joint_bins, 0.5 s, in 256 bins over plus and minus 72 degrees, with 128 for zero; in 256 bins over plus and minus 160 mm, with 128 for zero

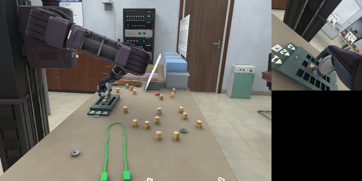R joints 70 7 -101 104 106 -67 -72, 236 106 57, -5 0 -100, -95 30 4, 12, tips 13 22 105, 12 57 105, 5 36 62, -8 34 55, -18 33 50. Torso joints 672. Base. Camera 280 -824 359, 12 95 -28, 99 -12 1

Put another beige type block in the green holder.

131 177 129 166 106 152 174 35 128 128 128 128 128 128 128 128 128 128 128 129 128 128 128 128 128 128 128
